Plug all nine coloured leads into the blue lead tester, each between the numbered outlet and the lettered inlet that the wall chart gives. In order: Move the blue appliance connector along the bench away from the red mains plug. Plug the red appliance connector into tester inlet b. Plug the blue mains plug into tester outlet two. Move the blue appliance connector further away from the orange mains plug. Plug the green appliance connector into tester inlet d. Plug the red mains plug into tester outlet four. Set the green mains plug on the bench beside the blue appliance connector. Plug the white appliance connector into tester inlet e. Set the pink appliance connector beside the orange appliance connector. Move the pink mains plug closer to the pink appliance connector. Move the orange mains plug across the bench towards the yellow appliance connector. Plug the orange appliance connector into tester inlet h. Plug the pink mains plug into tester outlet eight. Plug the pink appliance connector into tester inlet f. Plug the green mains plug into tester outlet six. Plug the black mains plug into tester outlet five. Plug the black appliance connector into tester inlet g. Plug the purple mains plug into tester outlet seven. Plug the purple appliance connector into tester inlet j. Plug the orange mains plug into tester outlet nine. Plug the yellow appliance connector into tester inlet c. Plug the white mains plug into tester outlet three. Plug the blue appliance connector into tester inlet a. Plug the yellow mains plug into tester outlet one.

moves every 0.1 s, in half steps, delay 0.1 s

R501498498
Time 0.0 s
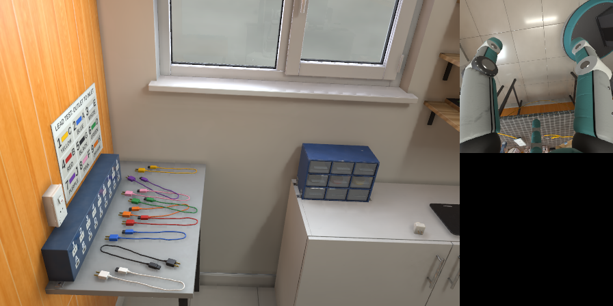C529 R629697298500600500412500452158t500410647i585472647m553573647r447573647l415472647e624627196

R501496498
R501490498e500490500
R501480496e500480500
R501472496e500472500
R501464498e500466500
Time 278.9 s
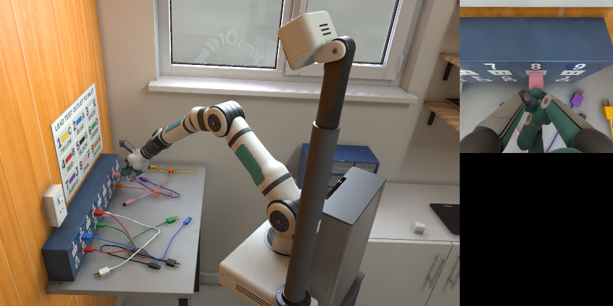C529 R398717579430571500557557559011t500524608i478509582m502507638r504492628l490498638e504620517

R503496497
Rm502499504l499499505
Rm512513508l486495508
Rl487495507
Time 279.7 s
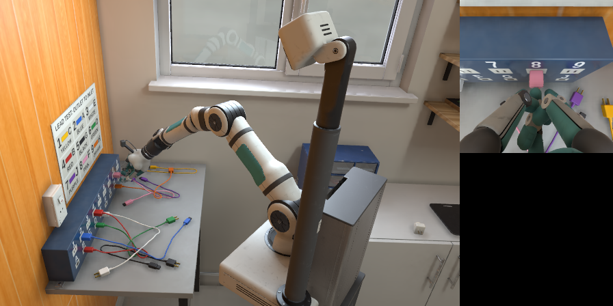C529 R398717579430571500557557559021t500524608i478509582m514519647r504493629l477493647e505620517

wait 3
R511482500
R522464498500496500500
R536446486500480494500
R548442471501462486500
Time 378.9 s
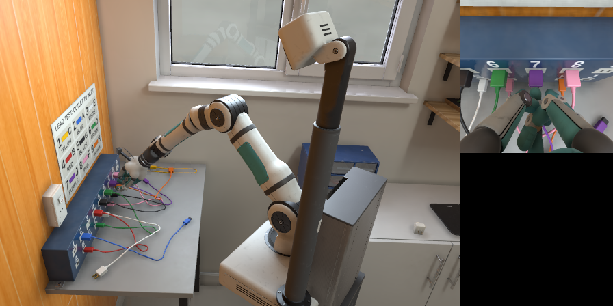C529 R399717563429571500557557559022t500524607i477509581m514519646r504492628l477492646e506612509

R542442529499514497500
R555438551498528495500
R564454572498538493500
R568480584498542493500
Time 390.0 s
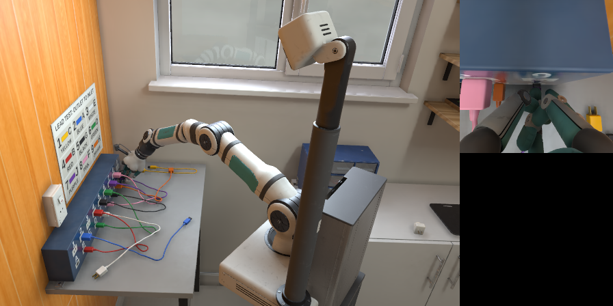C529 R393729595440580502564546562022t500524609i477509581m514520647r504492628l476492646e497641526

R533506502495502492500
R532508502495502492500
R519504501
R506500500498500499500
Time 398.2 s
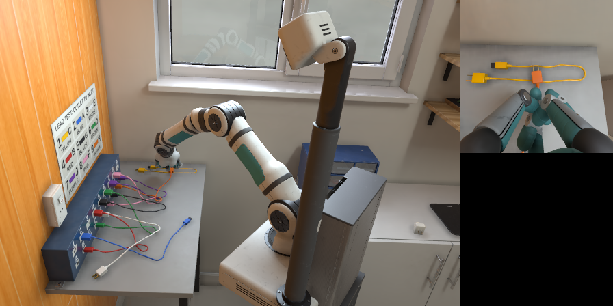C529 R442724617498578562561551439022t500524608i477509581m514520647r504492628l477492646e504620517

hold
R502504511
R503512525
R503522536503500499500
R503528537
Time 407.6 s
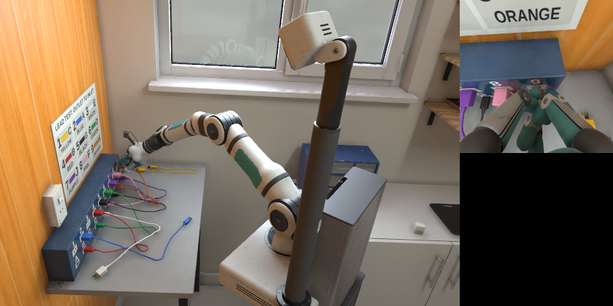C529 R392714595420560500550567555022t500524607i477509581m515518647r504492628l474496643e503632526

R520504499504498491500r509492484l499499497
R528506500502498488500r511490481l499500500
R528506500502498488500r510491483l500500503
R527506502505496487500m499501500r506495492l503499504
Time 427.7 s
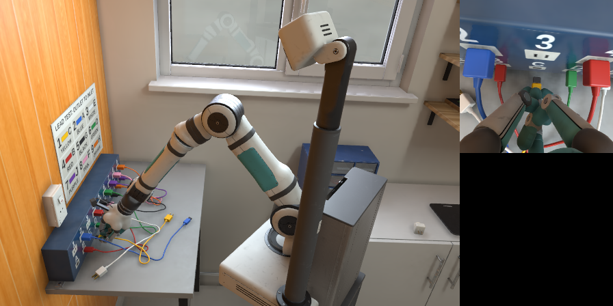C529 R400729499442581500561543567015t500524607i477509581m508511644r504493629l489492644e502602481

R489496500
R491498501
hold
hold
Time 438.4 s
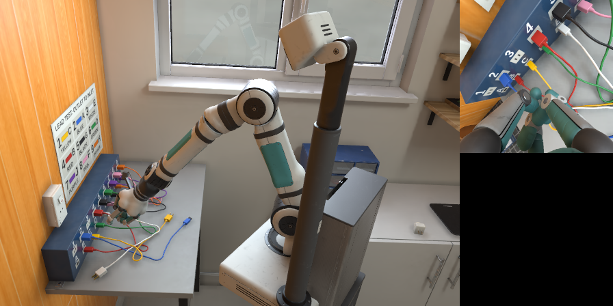C529 R415708497438578511573562473022t500524609i477509581m514520647r504492628l477492647e525588474

R518482492463560512500
R517486489464558510500
R515486489462558509500
R516488487462560509500
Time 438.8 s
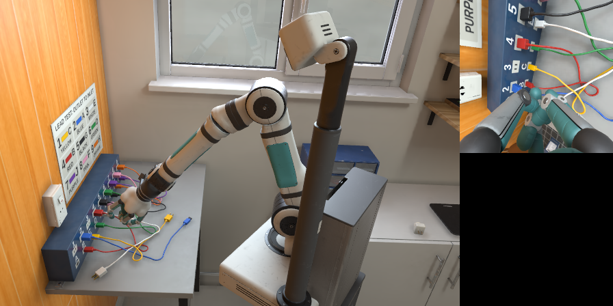C529 R418705496438576518545554429022t500523608i477509581m514520647r504492628l477492647e530586471

R515488484462560509500
R513490484460558508500
R511492483460558508500
R509494482460558508500
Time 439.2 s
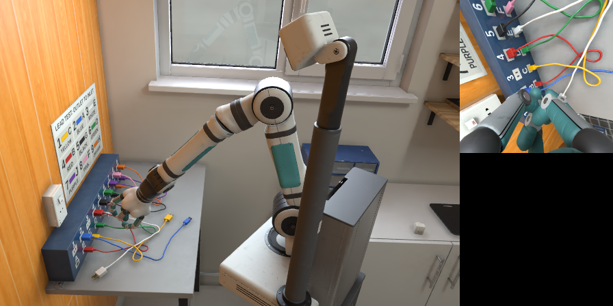C529 R421702492442578523503530405022t500524608i477509581m514520647r504492628l477492647e533585469

R508494479461558506500
R507496481461558506500
R505498481459558506500
R503498482460558504500
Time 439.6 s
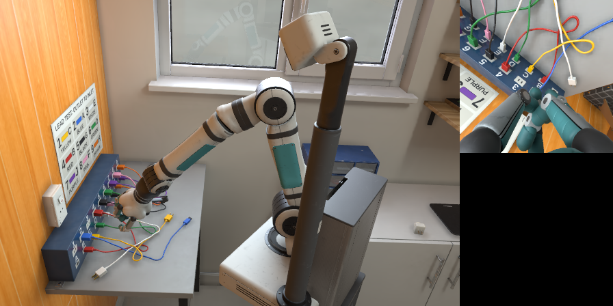C529 R423702488448582524458499409022t500523609i477509581m514520647r504492628l477492647e534585468

R503498482461558502500
R503500482459556501500
R501502481459556501500
R500502483460558499500
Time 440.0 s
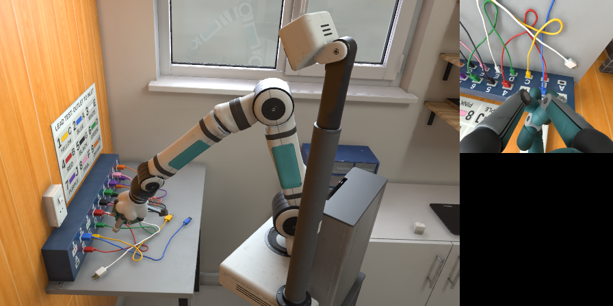C529 R423702484455587519424474441022t500524608i477509581m514520647r504492628l477492647e532585467

R498504482460558497500
R498506484460558497500
R497508486459558495500
R494508489460558493500
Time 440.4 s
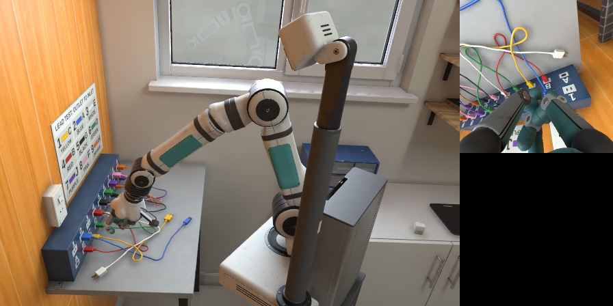C529 R422703479463592510407464490022t500523609i477509581m514520647r504492628l477492647e529586468

R493510491460558493500
R493512491460556493500
R492512493459556490500
R492514493459556489500
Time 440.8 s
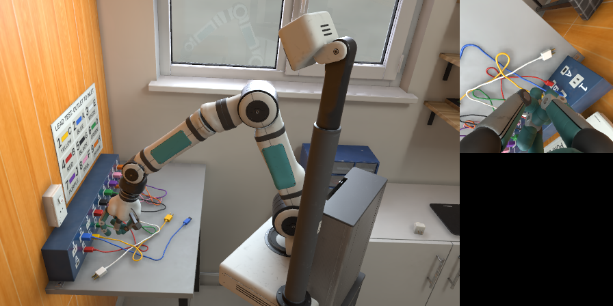C529 R420706476469595496413473541022t500524608i477509581m514520647r504492629l477492647e523588470

R490514494459556489500
R489516496458556486500
R491518496459556484500
R491518496459554484500
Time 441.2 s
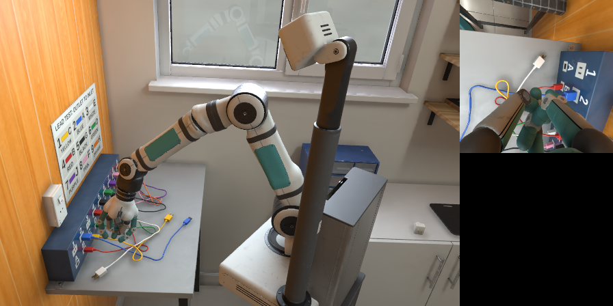C529 R418710475472594478439501579022t500523609i477509581m514520647r504492628l477492647e516592473

R491520495459552484500
R489526496459550484500
R489532496463544484500
R489538496478526489500
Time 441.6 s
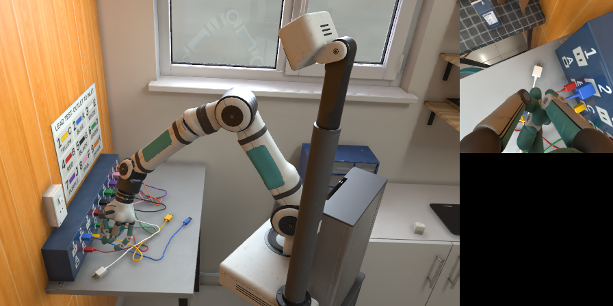C529 R415715473471587461477534591022t500523608i477509581m514520647r504492629l477492647e510596478

R491538496
R494524498
hold
hold
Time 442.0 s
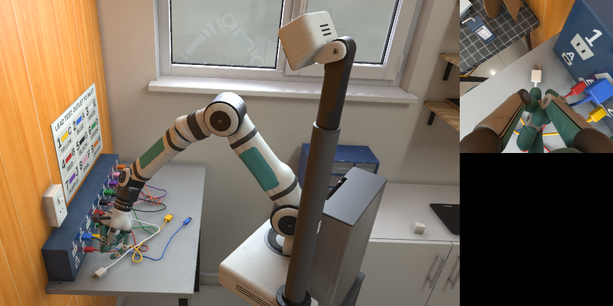C529 R412723472471585456489543590022t500524609i477509581m514520647r504492628l477492647e503601480

R504498500
R503500499
R497510492
R491520484
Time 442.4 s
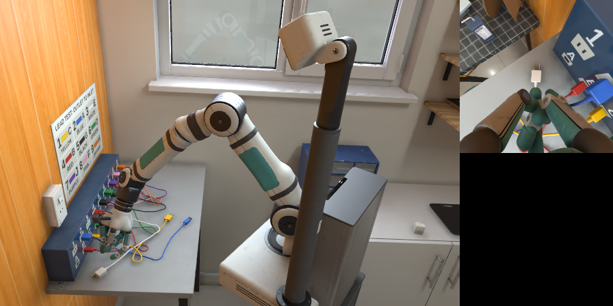C529 R412723472471585456489543590022t500523608i477509581m514520647r504492628l477492647e503601480

R488532476
R487540473500498500500
R489538479
R494532487
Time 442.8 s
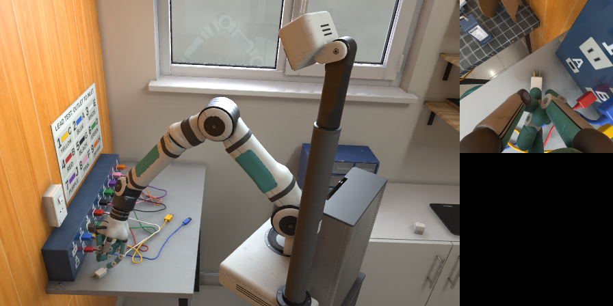C529 R409730467471585456489543590022t500524608i477509581m514520647r504492628l477492647e498604479

R497522492
R500514496
R501506498
hold
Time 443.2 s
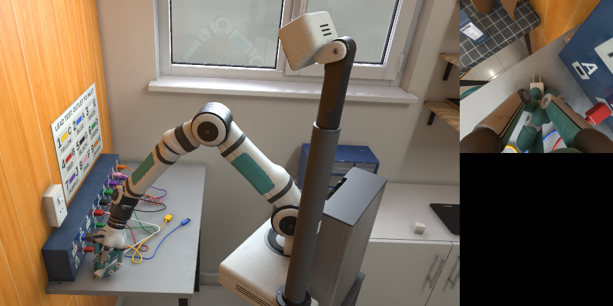C529 R408735465471585456489543590022t500523609i477509581m514520647r504492628l477492647e495608479

Rm501500500
hold
Rm499497500l504501500
Rm498497500
hold
Rl501501500
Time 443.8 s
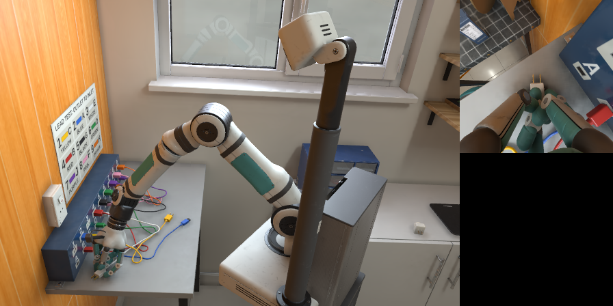C529 R408736465471585456489543590020t500524609i477509581m513518647r504492628l479493647e495608479

hold
hold
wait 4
Rm492489497l514504496
Rm487483488l521507488
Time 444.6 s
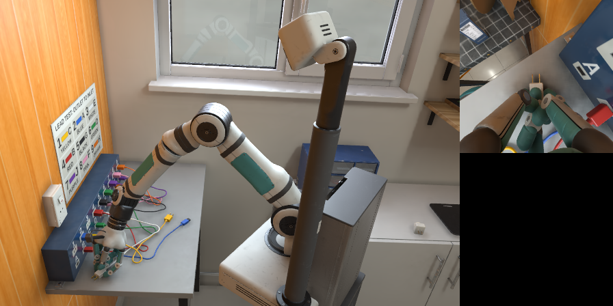C529 R408736465471585456489543590019t500524608i477509581m512517646r504492628l480494647e495608479

Rm487483487l520507487
Rm486485487l519509487
Rm485488489l517511489
Rl516512489
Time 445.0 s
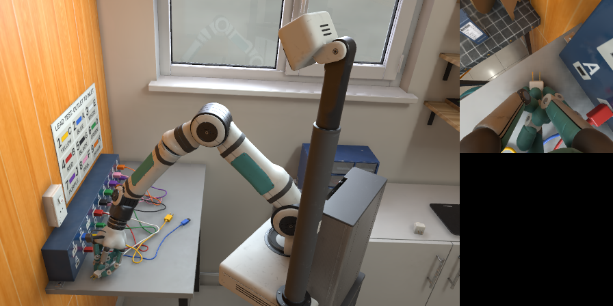C529 R408736465471585456489543590017t500523609i477509581m513511645r504492628l486491646e495608479

hold
hold
hold
R509480505
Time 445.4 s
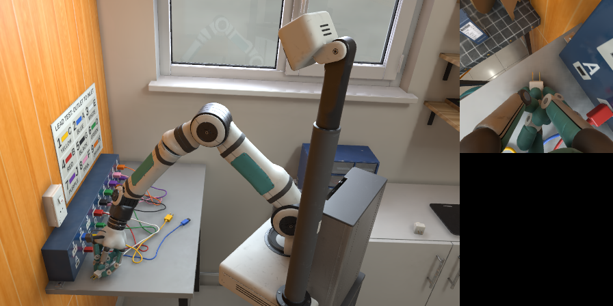C529 R408736465471585456489543590017t500524608i477509581m513512645r504492629l485491646e495608479

R515460512500502500500
R524436520500514500500
R534420528502526501500
R540414535503538499500
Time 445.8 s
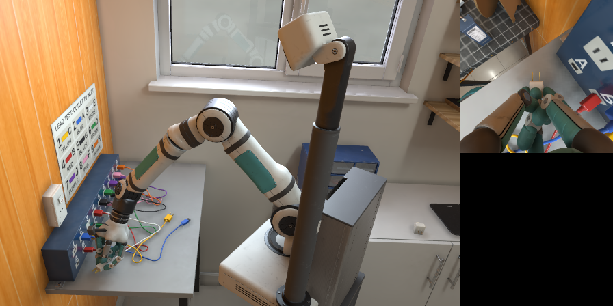C529 R410728468469585457493543590017t500524607i477509581m513512645r504493629l485491646e501602479

R542418540501546498500
R537428555501554498500
R528442573501558496500
R507464588501558496500
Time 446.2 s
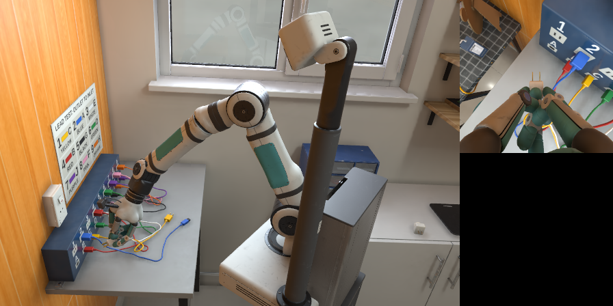C529 R418710477457585471524542587017t500524608i477509581m513512645r504493629l485491646e520590476

R482488590501558498500
R458516570501552498500
R443534542501542498500
R447536520501530498500
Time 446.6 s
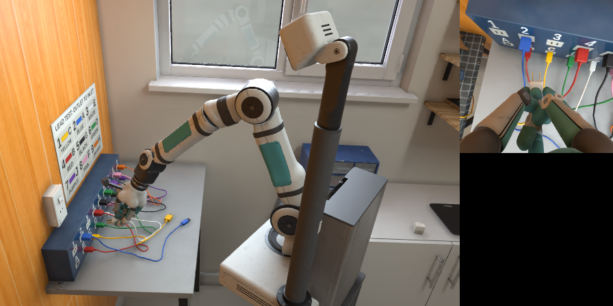C529 R415707496450586491559541569017t500524609i477509581m513512645r504492628l485491646e522589477

R463528507500518500500
R478516500500510500500
R487510499
R496504500502502501500
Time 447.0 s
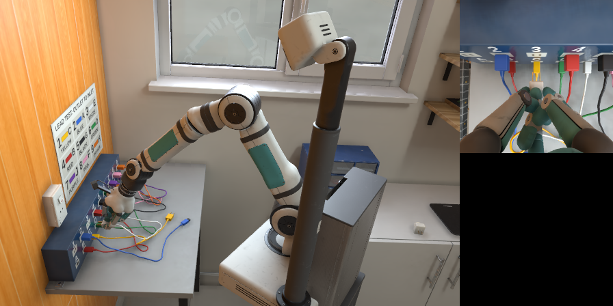C529 R406714499450587499570541559017t500524607i477509581m513512645r504493629l485491646e513594478

hold
hold
R503498499
R500498500
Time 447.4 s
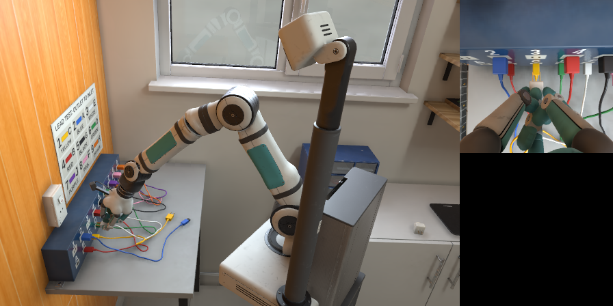C529 R405715499450587500571540558017t500524608i477509581m513512645r504492629l485491646e512595478

R492498499
R483500500497498501500
R483500500
R485498501
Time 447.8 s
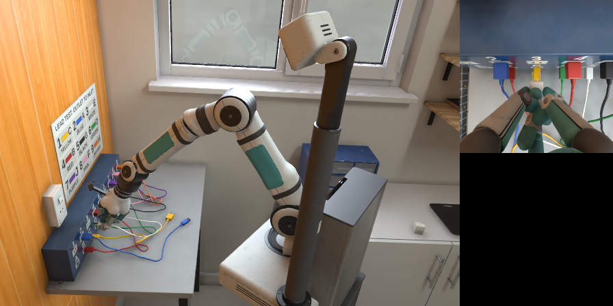C529 R402715499450587499570541558017t500524607i477509582m513512645r504493629l485491646e510596479

R487496499
R491498501
R493498502
R491496501
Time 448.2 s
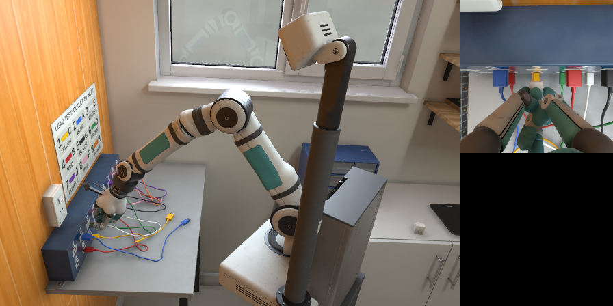C529 R399715499450587499570541558017t500524608i477509581m513512645r504493629l485491646e508597479

R491496501
R494498500
hold
hold
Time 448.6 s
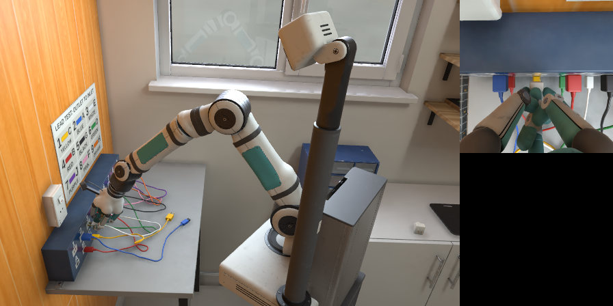C529 R397715499450587499570541558017t500523609i477509581m512513646r504492628l485492646e506598479

hold
R497496501
R496496500499500502500
R496496499498500510500
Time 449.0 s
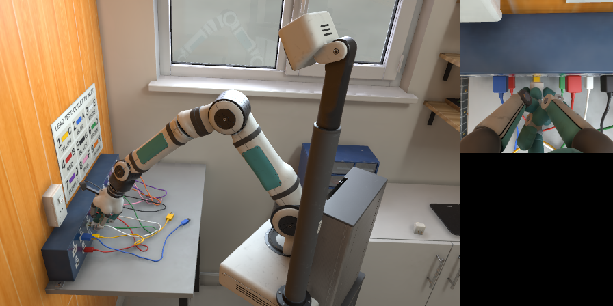C529 R396715499450587499570541558017t500524607i477509581m512513646r504493629l484493646e506598479

R498496499499500519500
R500496500501500520500
R500496500501500515500
R499496502499500513500
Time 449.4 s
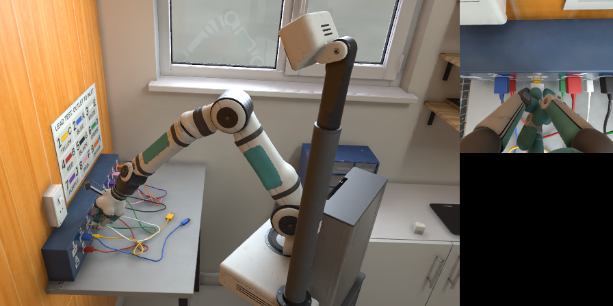C529 R396715499441581499565549558018t500524608i477509581m511515646r504493629l484494646e508597479

R499498502499500513500
R500496500499500513500
R500496500500500511500
R498496499500500511500
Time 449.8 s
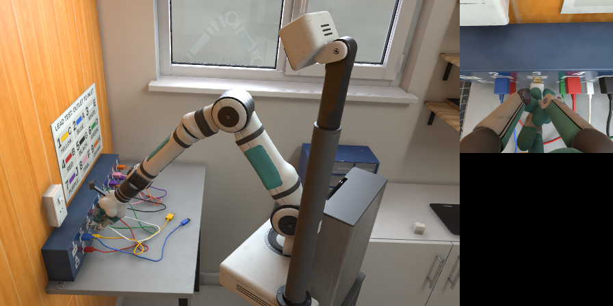C529 R396715499434576498561554558018t500523609i477509581m510515646r504492628l484494646e508597480

R498496499499500513500
R498496499499500514500
R498496499501500515500
R500496500501500520500
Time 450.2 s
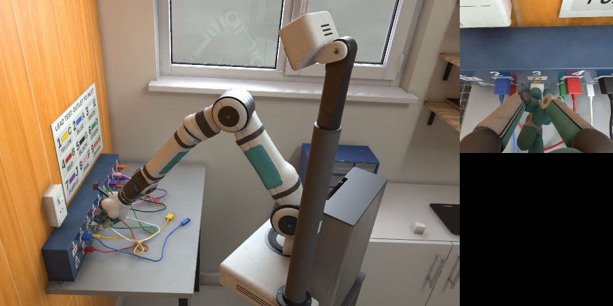C529 R396715499428570499556559558018t500524608i477509581m510516646r504492629l483495646e509597480

R497494501501500524500
R492494503502500518500
R490496503
R489496502499500504500
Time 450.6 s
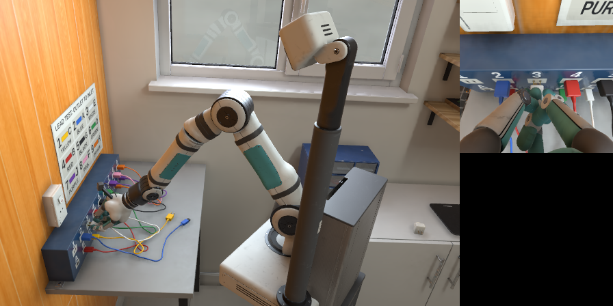C529 R395714499421561499549565558018t500523609i477509581m511515646r504492628l484494646e508598481

R489496502
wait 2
Rr507494489
Rr510491483
Rm499499498r511490481l500500498
Rm506509499r511490481l490497499
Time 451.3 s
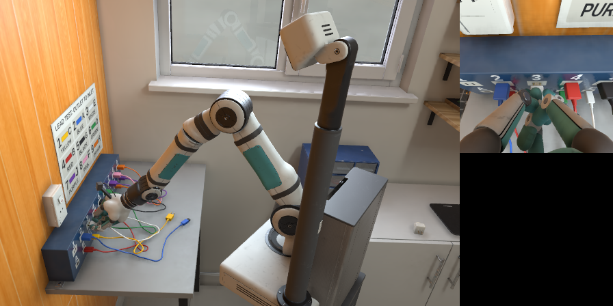C529 R395714499420561499549565558018t500524607i477509581m511515646r505492628l483495646e507598481

Rr507494490l490496499
Rm508509499r504496494l489496500
Rm502501501r503497495l498499501
Rm499497502l503500502
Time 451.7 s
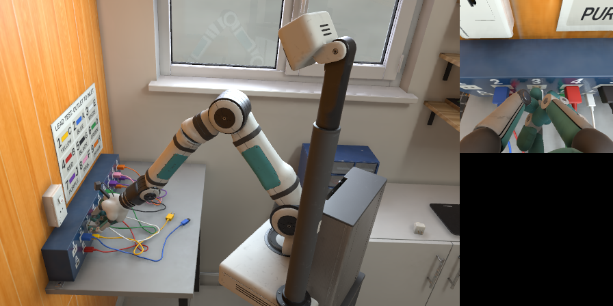C529 R393714499420560499548565558025t500524608i477509581m516523645r505492627l474492645e507598481

Rm495491501r504497495l508502501
Rm497495502l504501502
Rm499499501l501500501
Rm501502500r506495492l499500500
